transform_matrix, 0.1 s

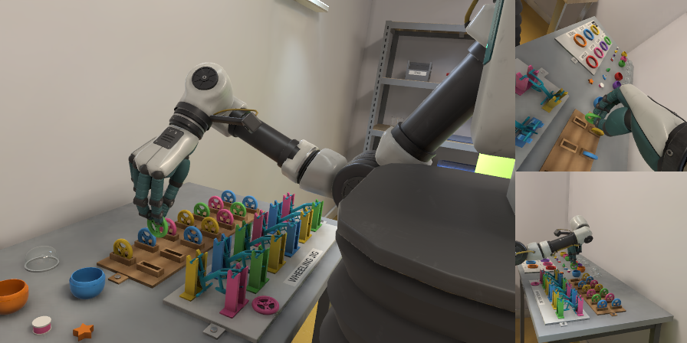R 479 -77 116, 14 0 -99, 0 100 0, 2, tips 15 38 124, 24 55 126, 7 55 125, -10 41 57, -21 40 52. Base. Camera 93 383 359, 41 -87 -26, -89 -45 10
matrix: -0.989 0.003 0.145 0.479 0.003 1.000 -0.003 -0.077 -0.145 -0.002 -0.989 0.116; gripper: 0.002; thumb: 0.015 0.038 0.124; index: 0.024 0.055 0.126; middle: 0.007 0.055 0.125; ring: -0.010 0.041 0.057; little: -0.021 0.040 0.052
base: 0.000 0.000 0.000

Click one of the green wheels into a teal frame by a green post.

matrix: -0.995 -0.005 0.100 0.437 -0.003 1.000 0.016 -0.095 -0.100 0.016 -0.995 0.139; gripper: 0.000; thumb: 0.018 0.057 0.117; index: 0.022 0.047 0.123; middle: 0.006 0.046 0.120; ring: -0.010 0.041 0.056
